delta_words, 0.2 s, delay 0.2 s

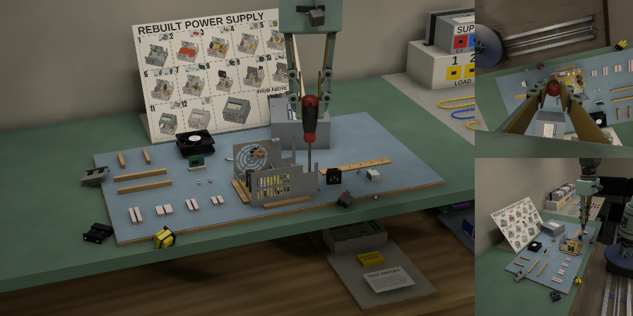R 126 599 1375, 1 100 -2, -100 1 6, 30. Base. Camera 816, -2 46 89, 100 3 0

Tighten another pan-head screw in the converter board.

R right 1 down 7 ccw 23 close 9 B500500500
